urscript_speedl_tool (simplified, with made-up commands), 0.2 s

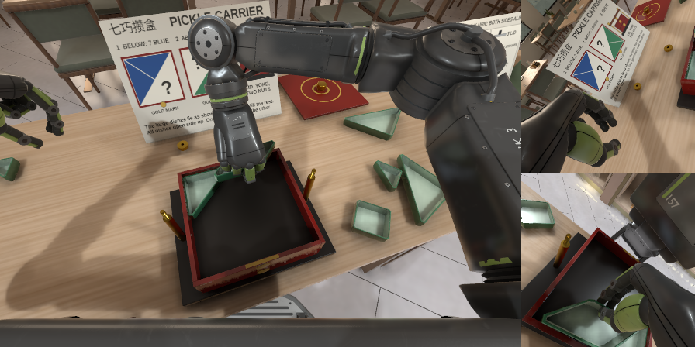R -21 369 271, -4 99 14, 31 14 -94, 0, tips 15 39 124, 24 53 126, 5 53 125, -10 43 56, -22 42 51. L -367 280 276, 1 100 -1, -37 0 -93, 18, tips 15 -30 124, 24 -63 125, 7 -64 125, -10 -40 66, -22 -40 59. Base. Head 0 55. Camera 500, 0 82 57, 100 0 0

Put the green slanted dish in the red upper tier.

right: speedl(in_tool([-0.012, 0.014, 0.037, 0.00, -0.02, 0.13]), a=5)
right: rq_move(254)
right: set_thumb([0.000, 0.000, 0.000])
right: set_index([0.000, 0.000, 0.000])
right: set_middle([0.000, 0.000, 0.000])
right: set_ring([0.000, 0.000, 0.000])
right: set_little([0.000, 0.000, 0.000])
left: speedl(in_tool([0.000, 0.000, 0.000, 0.00, 0.00, 0.00]), a=5)
left: rq_move(207)
left: set_thumb([0.000, 0.000, 0.000])
left: set_index([0.000, 0.000, 0.000])
left: set_middle([0.000, 0.000, 0.000])
left: set_ring([0.000, 0.000, 0.000])
left: set_little([0.000, 0.000, 0.000])
set_base([0.000, 0.000, 0.00])
set_head([0.00, 0.00])
